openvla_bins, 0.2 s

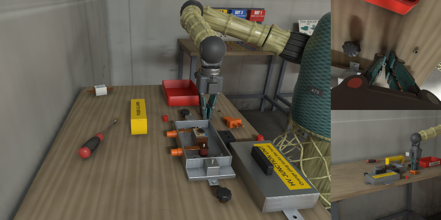R 150 10 873, -1 90 44, 99 -4 12, 9. Base. Camera 409, 2 -90 -44

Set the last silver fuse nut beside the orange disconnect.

128 128 128 128 128 128 57 128 128 128
